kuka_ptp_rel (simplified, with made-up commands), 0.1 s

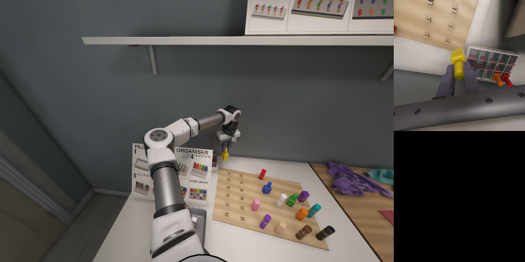R joints -32 99 93 83 81 88 108, 816 -97 208, -1 0 -100, -36 93 0, 17. Torso joints 683. Base. Camera 258 9 713, 82 8 -57, 10 -99 0

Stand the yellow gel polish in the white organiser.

PTP_REL {A1 -0.32, A2 -0.38, A3 0.02, A4 -2.66, A5 0.31, A6 0.24, A7 6.82}
GRIP(0.0)
